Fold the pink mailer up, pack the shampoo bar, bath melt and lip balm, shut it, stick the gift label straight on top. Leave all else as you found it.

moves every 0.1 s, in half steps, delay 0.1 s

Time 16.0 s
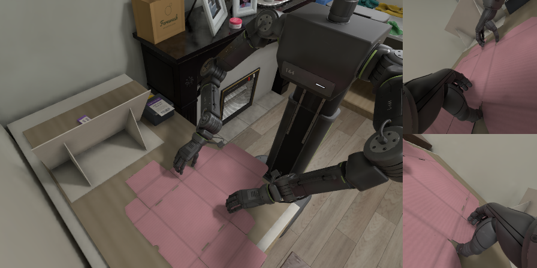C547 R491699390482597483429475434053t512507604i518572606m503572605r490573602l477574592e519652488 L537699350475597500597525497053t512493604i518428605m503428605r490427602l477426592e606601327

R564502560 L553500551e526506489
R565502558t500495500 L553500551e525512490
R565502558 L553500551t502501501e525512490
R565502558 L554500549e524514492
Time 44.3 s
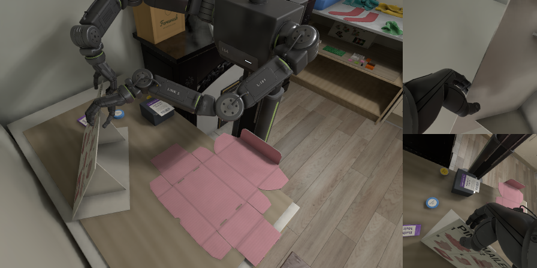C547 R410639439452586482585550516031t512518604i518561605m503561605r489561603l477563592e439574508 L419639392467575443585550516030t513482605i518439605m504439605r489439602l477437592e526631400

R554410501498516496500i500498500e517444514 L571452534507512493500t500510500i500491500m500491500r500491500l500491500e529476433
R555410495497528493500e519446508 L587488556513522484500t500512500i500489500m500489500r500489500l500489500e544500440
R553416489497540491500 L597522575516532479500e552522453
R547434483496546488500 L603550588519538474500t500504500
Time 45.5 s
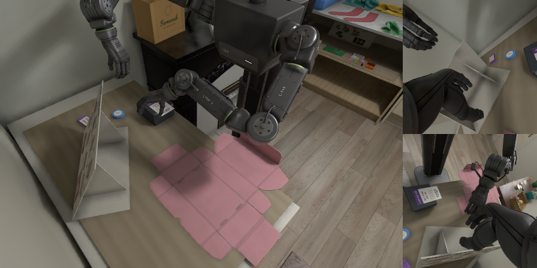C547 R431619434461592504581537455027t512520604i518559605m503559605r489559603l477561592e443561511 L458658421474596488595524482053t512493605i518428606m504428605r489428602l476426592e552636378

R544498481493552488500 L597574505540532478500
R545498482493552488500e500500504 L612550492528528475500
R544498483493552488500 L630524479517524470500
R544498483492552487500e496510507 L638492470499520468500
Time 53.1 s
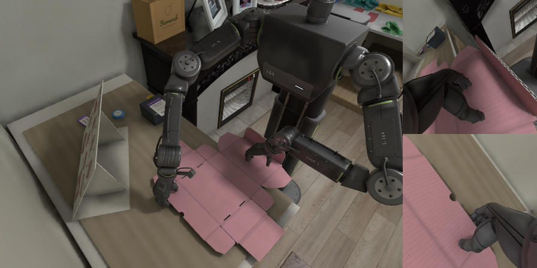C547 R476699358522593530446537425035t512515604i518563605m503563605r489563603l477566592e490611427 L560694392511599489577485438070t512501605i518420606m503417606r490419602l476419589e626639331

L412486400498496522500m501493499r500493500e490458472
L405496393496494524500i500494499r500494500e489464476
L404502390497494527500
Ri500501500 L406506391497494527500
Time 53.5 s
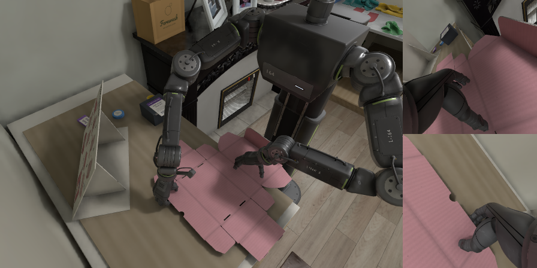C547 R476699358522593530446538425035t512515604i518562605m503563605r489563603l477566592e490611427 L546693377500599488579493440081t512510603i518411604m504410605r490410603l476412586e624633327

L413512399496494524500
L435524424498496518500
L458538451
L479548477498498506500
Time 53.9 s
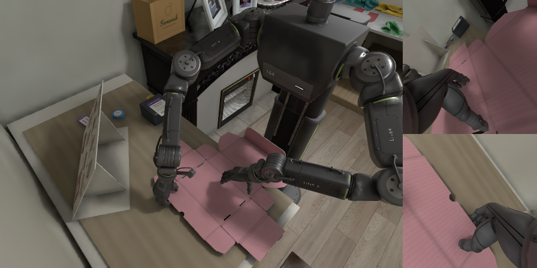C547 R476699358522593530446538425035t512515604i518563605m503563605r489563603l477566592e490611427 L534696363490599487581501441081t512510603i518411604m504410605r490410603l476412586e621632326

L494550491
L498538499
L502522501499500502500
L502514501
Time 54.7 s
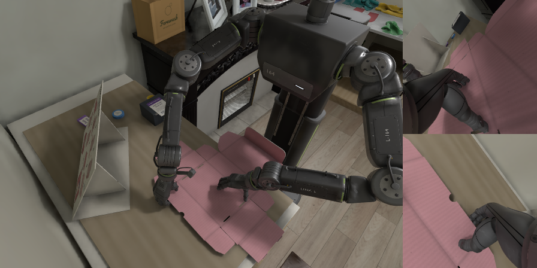C547 R476699358522593531446538425036t512515604i518565606m503563605r489563603l477566592e490611426 L532701362488598487581502442081t512511603i518411604m504411605r490410603l476412586e621634328

Lt502499501m499500502
Ri500495499
Lt502498500
Li500499500
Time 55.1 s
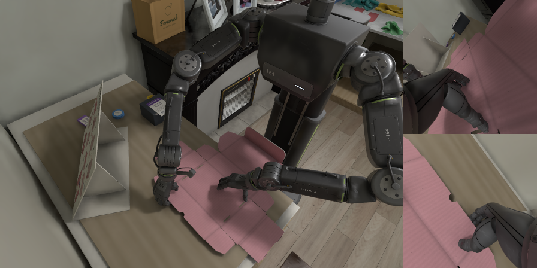C547 R476699358522593531446538425036t512515604i518564605m503563605r489563603l477566592e490611426 L532701362487598487581503442081t512511603i518411604m504411605r490410603l476412586e621634328

R502496504498500503500t500496500i501500500m500504500r500504500l500504500e495500508 Lm499499501
R516486515490502508500i500501500r500505499
R533472531485504512500i500501500e457462551 Lt502499501
R544452538484504511500i500499500r500502500e451450561
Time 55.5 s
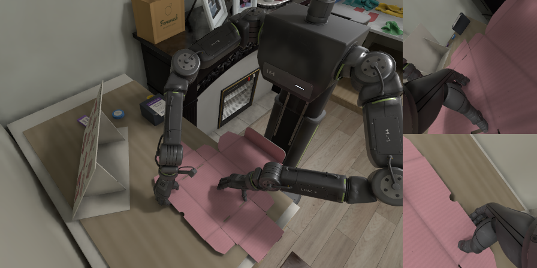C547 R478698359519594527444533424044t512512604i517570605m503567605r489568602l477569592e487609429 L532701362487598488581504441081t513510603i518411604m504411605r490410603l476412586e621634328

R552440545e455446562
R558438547492500502500i501493500e464448553
R565446551i501491500e472454544
R572464558i501490500m500499500e479464536
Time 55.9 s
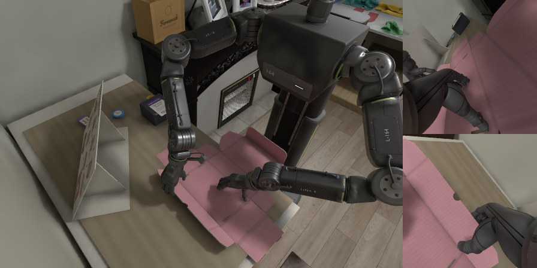C547 R485689365516596521442527423046t512511604i517572605m503569605r489568602l477569592e481601438 L532701362487598487581503441081t513511603i518411604m504410606r490410603l476412586e621634328

R572482561i501490500 Lt503498501m498500500
R571506563
R566526560i501491499m500498500 Li500498499
R556542550i500491499m500499500
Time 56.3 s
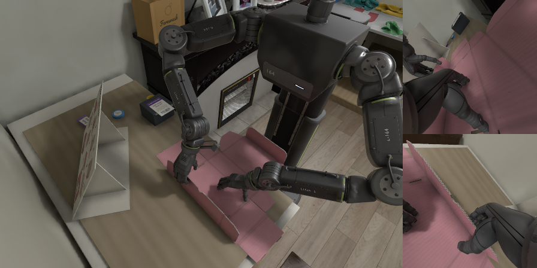C547 R495688374516596521442526423044t512511604i518568605m503568605r489568602l477569592e478599443 L532701362488598487581502441081t512511603i518411604m503409605r490410603l476412586e621634328

R544550538 Lm498501501
R530550527 Lt503497501
R522546521m500501500 Lm499502501
R519544519i500491500
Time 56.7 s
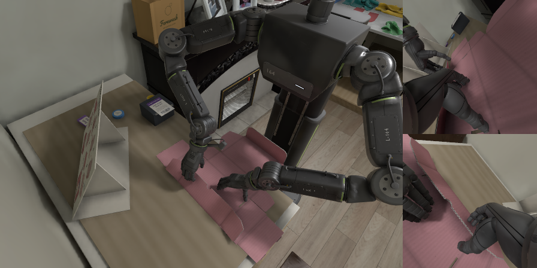C547 R500692378515597519442524422045t512511604i517569604m503568605r489568602l477569592e478602445 L532701362488598487581502441081t512511603i517411604m502409605r490410603l476412586e620634328

Ri500490501m501500501
Ri501490501 Lt503496501m500503501
R510532514510498495500
R505514510i501489501e504494486 Li501497499
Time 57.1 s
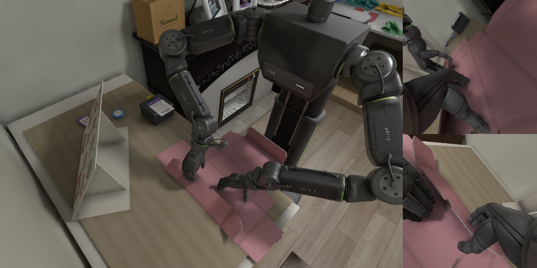C547 R500692378514598517441522422045t512511604i517569604m503568605r489568602l477569592e478603445 L532701362488598487581502441081t512512603i517412604m502409605r490410603l476412586e620634328

R496492502e501482491 Lm500504501
R483474489i501489501m501499501e503472485 Lt503495502
R469462475i501488500e503466485 Lm500504501
R454460461 Lt503494502m500504501
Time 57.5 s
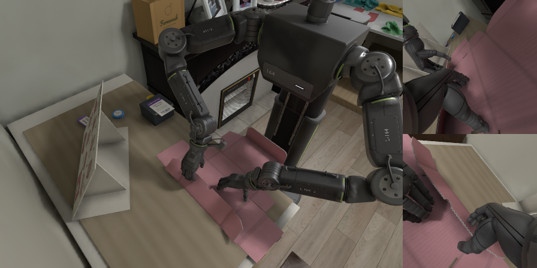C547 R498690377516597520442526423042t512511604i518564606m504567606r489568602l477569592e478600444 L532701362488598487581502441081t513512603i518409603m503409605r490410603l476412586e620634328

R448464455 Li500501500
R447464454i500497499 Lt503493502m500505501
R452458460500498500500t500499500i500501499m499501499l499501500
R462442471494494501500t500494500i500509500m499507499r500506500l499506500 Li500501500
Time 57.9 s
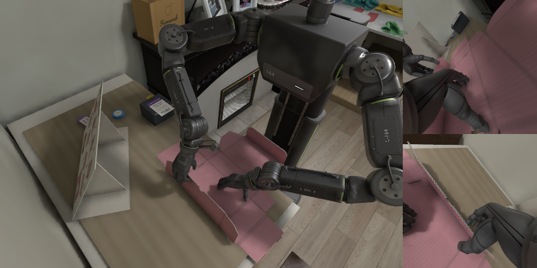C547 R490684370517596522443528423040t512511604i518559605m504567606r489568602l477570592e479597442 L532701362488598487581502442081t513512603i518409603m503409605r490410603l476412586e620634328

R469434482487486501500t500488500i500518500m500512499r500512500l500511498 Lt503492502i500501501
R474446495479476503500t500486500i499519500m500514500r500514500l500511496 Li499502501m501506501
R476466504472468503500i499515500l500507497e480488556 Lt503491502
R477484509469464504500e481498559 Lt503490503m501507502
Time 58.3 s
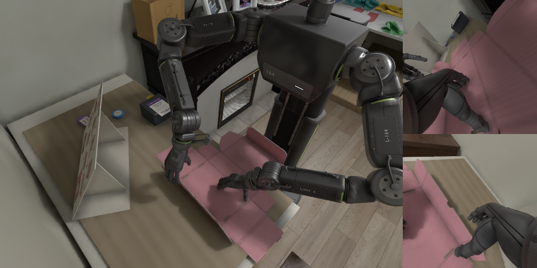C547 R485675368513598515451520415070t512498605i518580606m503581605r489582603l477580590e477593447 L532701362488598487581502442081t513512603i518410604m503409605r490410603l476412586e620634328

R478492512466462504500e481506562 Li500502501
R480496513465462503500e485510560 Lt502489503
R479498515465462503500l500502499e487514561 Lt502489503m500508502
R477498514465460503500
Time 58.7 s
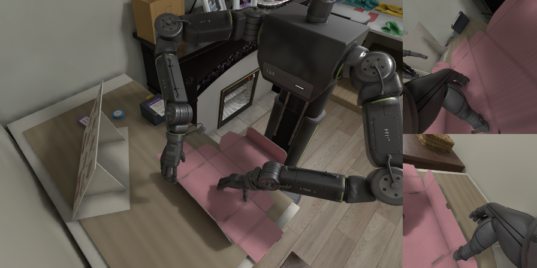C547 R482674369510600500469503405074t512496604i517583606m503583605r489583603l477582589e474594456 L532701362488598487581502442081t513511603i518411604m503409605r490410603l476412586e620634328

R478498512466460502500 Lt502488503
R478500512466460502500
R479500510465462503500 Lm501509502
R475498510463462505500e506452476
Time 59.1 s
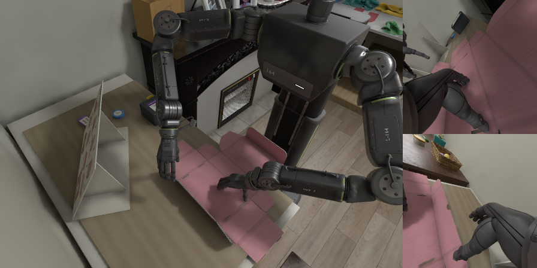C547 R479674370511598484490485402074t512496604i517583606m503583605r489583603l477582589e474592461 L532701362488598487581502442081t513511603i518411604m503409605r490410603l476412586e620634328

R475496510463464505500e507462471
R474496511466462504500e505480477 Lm501510502
R475496513467460503500e502504489 Lm501510501
R477498514467460503500e499526502
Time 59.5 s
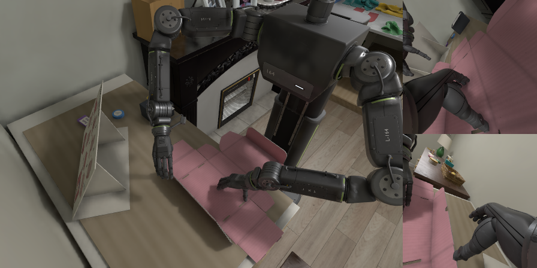C547 R475674371512594468510466406074t512496604i517583606m503583605r489583603l477582589e474588458 L532701362488598487581502442081t513511603i518411604m504409605r490410603l476412586e620634328

R480500513467460503500e498540503 Lt502489502m500511501
R480502513466460504500e500552504 Le499506502
R478500512469462504500e500556500
R485500509477474502500 Lt502489503
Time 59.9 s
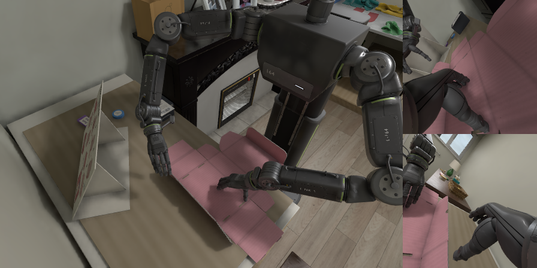C547 R471673372519587455530451418074t512496604i517583606m503583605r489583603l477582589e474595458 L532701362488598487581502442081t513511603i518411604m503411605r490410603l476412586e621634328

Lt501491502
Lt501492502m501508502
Lt501493501
Lt501494501m501507502
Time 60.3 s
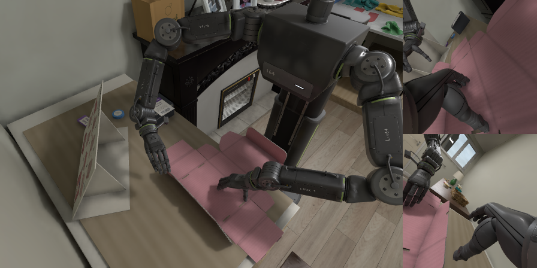C547 R470673373522585451535447423074t512496604i517583606m503583605r489583603l477582589e474598459 L532701362488598487581502442081t513511603i518411604m503411605r490410603l476412586e621634328

Lt501495500
hold
Lm501507502
hold
R501500498
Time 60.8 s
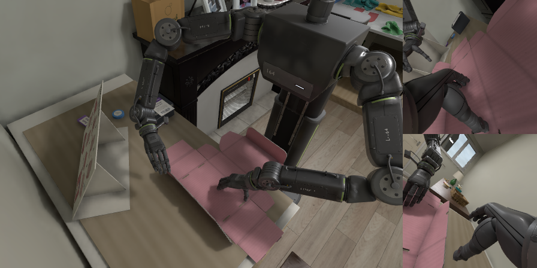C547 R470673373522585451534447423074t512496604i517583606m503583605r489583603l477582589e474598459 L532701362488598487581502442081t513511602i518411604m503412606r490410603l476412586e621634328

hold
Lt501496501m501506501
hold
R500500500 Lm501505501
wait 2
Li500499500m501504501
hold
Lm501503502
hold
Lm501503502
R500500500500498500500 Lm501503501
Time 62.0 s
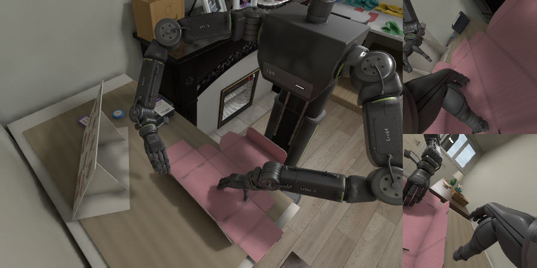C547 R470673372522585451534447423074t512496604i517583606m503583605r489583603l477582589e474598458 L532701362488598487581502442081t513510602i518412604m503411606r490410603l476412586e621634328

hold
hold
Lm501502500
hold
hold
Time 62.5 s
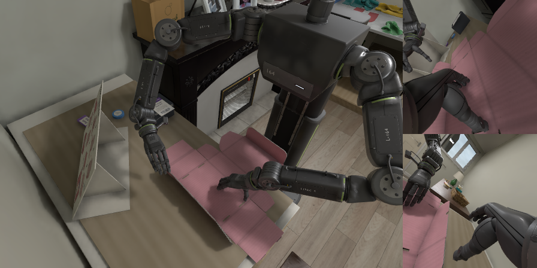C547 R470673372522585452535447423074t512496604i517583606m503583605r489583603l477582589e474598458 L532701362488598487581502442081t513510602i518412604m503411605r490410603l476412586e621634328

hold
hold
Lm501501501
Li500498499
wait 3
Lm501500501
hold
Li500497499
hold
hold
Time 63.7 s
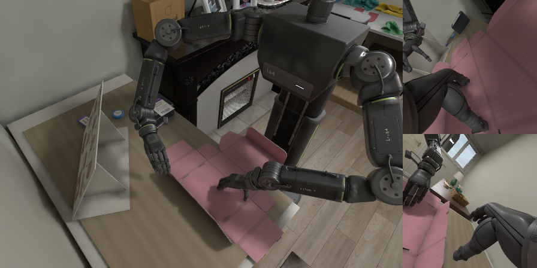C547 R470673372522585452535447423074t512496604i517583606m503583605r489583603l477582589e474598458 L532701362488598487581502442081t513510602i518411604m503411605r490410603l476412586e621634328

hold
Li500501500
Rt501499500i500501500m500499500 Lm501499500
Rt501498500i499502499m500488498r500492500l500499500
Rt500496500i497504499m501464484r501469492l501481504
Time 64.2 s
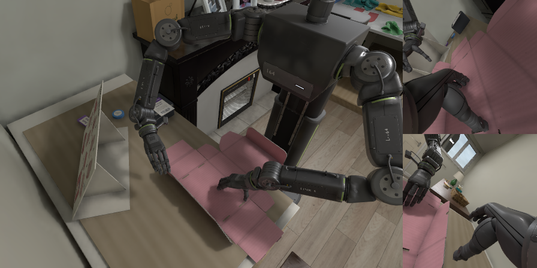C547 R470673372522585452535447423075t512495604i517583606m503582605r489583603l477582589e474598458 L532701362488598487581502442081t513510602i518411604m503411605r490410603l476412586e621634328

Rt500495499i496505498m501459468r502454473l504458493
Rt500496499m502468464r502461460l505454470
Rm501487476r502481462l504471457
Rl500494467 Lm501499501
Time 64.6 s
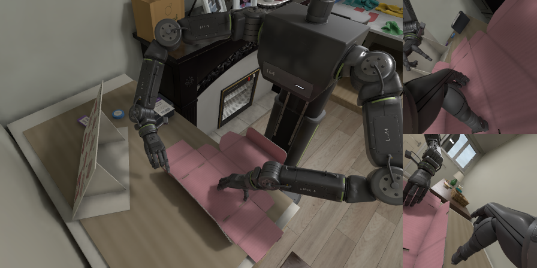C547 R470673372522585452535447423059t513490604i514586605m505538572r491535571l483533574e474598458 L532701362488598486581502442081t513510602i518410604m503411605r490410603l476412586e620634328

Rm500499495l500502486
Rm500500496
Rr500500499l500500499
Rm500500498r500500499l500500499 Lm501498500
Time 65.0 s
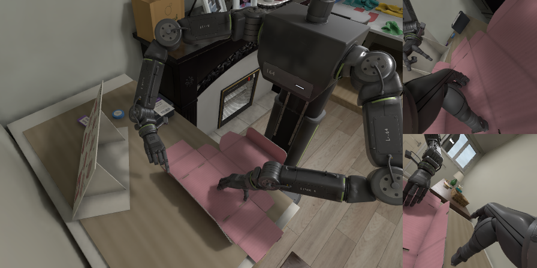C547 R470673372522585452535447423059t513490603i513585605m505536563r492534556l482533551e474598458 L532701362488598487581502442081t513510602i518410604m504411605r490410603l476412586e621634328

Rm500500499
hold
hold
Lt502497500
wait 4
Lm500498501
R498516499500502500500t500504501i499498500
R492542495e506550494
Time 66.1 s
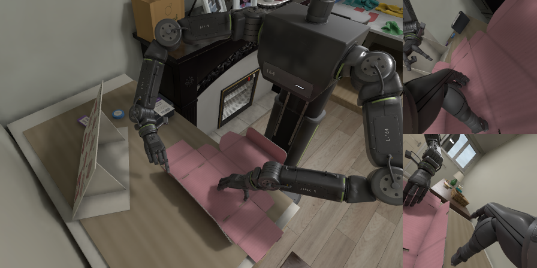C547 R470674372522585452535447423057t513490604i513584605m505536562r492534556l482533550e474599458 L532701362488598487581502442081t513510602i518410604m503410605r490410603l476412586e621634328

R491564496t500505501e510574495
R496572502500500500500t500508502i500497501m500500499r500500499e512578496 Lt502497501
R508560513500496500500t500502500i500503499m500501500r500501500e511558505
R524534522499492502500t500507501i500498500m500500499e503538521
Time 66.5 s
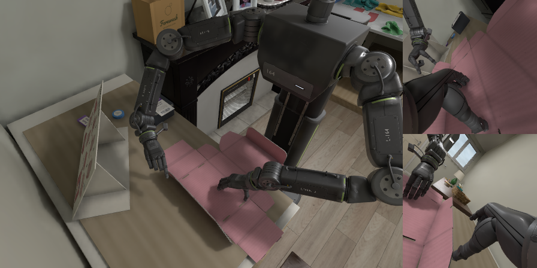C547 R470683372522585452535447423048t512498605i513579607m505537562r492534555l482533550e476609457 L532701362488598487581502442081t513510602i518410604m503411606r490410603l476412586e621634328

R536512528499488502500t500514501i500489501m500500498r500500498l500500498e498514532 Lt502496501
R544496531500484500500t500497499i500503499m500500501r500499500l501500500e495500537 Lm500497500
R556490527500480500500t501493499m500500501e494492527
R566488519500478500500t502488498r500500501l500500501e495488516
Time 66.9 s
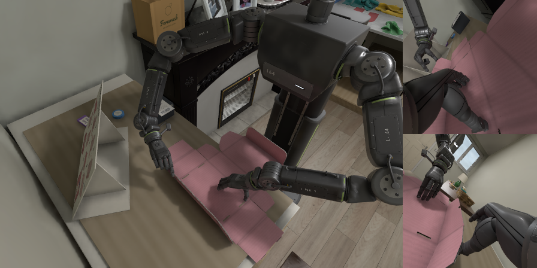C547 R476684377525585453541447426046t511500605i512580606m505537562r492533555l483533550e475610462 L532701362488598487581502442081t513510602i518410604m503411606r490410603l476412586e621634328

R579488503500478500500t502491498 Lm501497499
R590492487500480500500t503495499 Lt503497500
R590498463501484498500
R582506436t503502501
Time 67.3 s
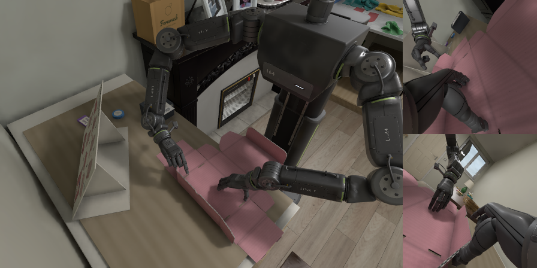C547 R488683376530585456549447430059t512488603i512583605m505537562r492534555l482533550e475609462 L532701362488598486581501442081t513510602i518410604m503410605r490410603l476412586e621634328

R557518423t502505502 Li500501501
R526528419t501507502 Lt503497501
R497534427t501508502
R477532435t500508501
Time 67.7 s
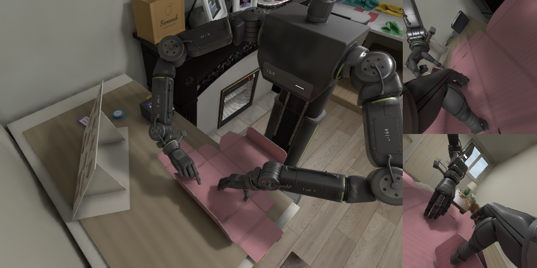C547 R494686364532585458550447431055t515493604i512583605m505537562r492534555l482533550e478613451 L532701362489598486581501442081t513510602i518411604m503410605r490410603l476412586e620634328

R487522458t499506501 Lt503496501m500498501
R514506490t498504500
R541482522t497502500
R558454550
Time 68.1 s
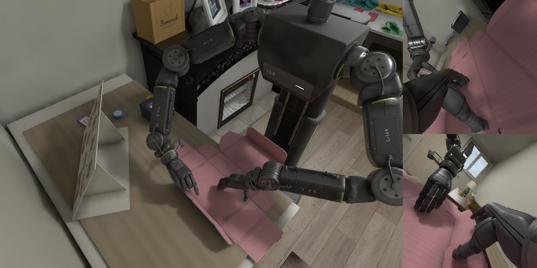C547 R495688360531585458550447431049t514498605i512583605m505537562r492534555l482533550e480616447 L532701362488598487581502442081t513509602i518411604m503410605r490410603l476412586e620634328

R555432566506502506500t498500500e462428578 Lt503497501
R545420574516502513500t499499500e464398570 Lm500499500
R531426584524502518500t500502498i500495496e472378558
R521444597532500521500t500507492i500488488e482376550 Le498506503
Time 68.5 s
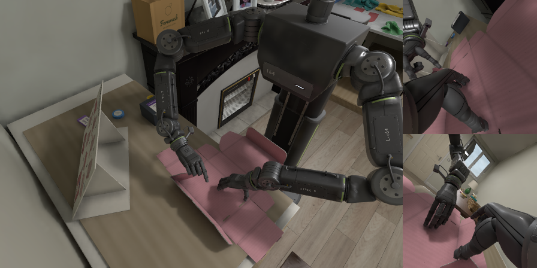C547 R502678370526589462552454428048t512498604i513581605m505537562r492534555l482533550e474603459 L532701362488598487581502442081t513510602i518411604m503410605r490410603l476412586e620634328

R515470612532498521500t500511486i500488486e490394553
R510498625527496517500t500509488i500490490e494426561 Li501500500
R509520634522496514500t500508492i500497496e498456565 Lt503497500
R506534637518494512500t500503497i500497499e499478578
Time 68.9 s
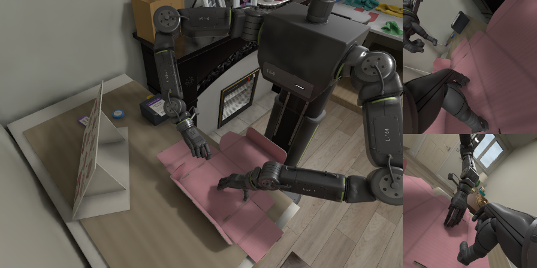C547 R504676388517595475556470423029t513510591i513567592m505537562r492534555l482533550e473590468 L532701362488598486581501442081t513510602i518411604m503410605r490410603l476412586e620634328

R508542639515494510500t500502499i500496499e503502588
R507548636515494510500t500505499i501492498m500500498r500500499l500500499e507520600
R508566620515496507500t500501500i500499500m500499500r499500500l501500500e508540586 Lt503497501e498506503
R506590590511496505500m500500501
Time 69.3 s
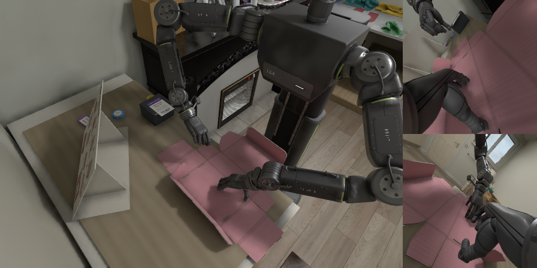C547 R505685411512598483560480422022t513514590i514563591m505536562r491534555l482533550e474592483 L532701362488598486581502442081t513510602i518411604m503410605r490410603l476412586e620634328

R504600557m500500501r500500501l500500501 Li500501500m501499501
R502596530505498503500
R503572514i500501500
R503544507
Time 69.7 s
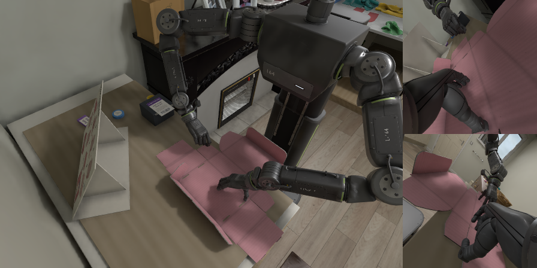C547 R505698416511598486561482423025t513513590i513565591m505537562r492534556l482533550e475602485 L532701362488598487581502442081t513510602i518411604m504410606r490410603l476412586e621634328

L503514502m500499500
R502508501 Li500499500
hold
hold
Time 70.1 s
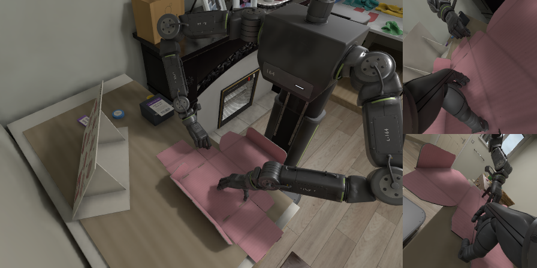C547 R505700416510598486561483422025t513513590i513565591m505537562r492534556l482533550e475604485 L532701362488598486581502442081t513510602i518410604m503410605r490410603l476412586e620634328

hold
Li500501500
hold
hold
hold
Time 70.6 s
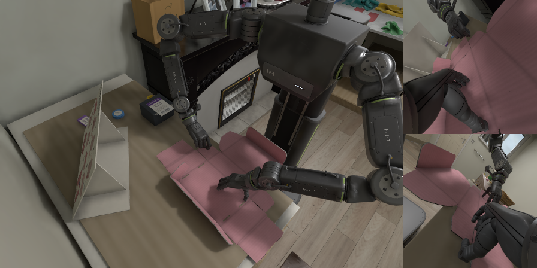C547 R505700416510598486561483423025t513513590i513565591m505537562r492534556l482533550e475604485 L532701362488598486581502442081t513510602i517411604m503410605r490410603l476412586e620634328

Li499500500
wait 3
Li501500500
hold
hold
R501510498503500502500
R502518497505500503500
R503526495505500503500
R504528493
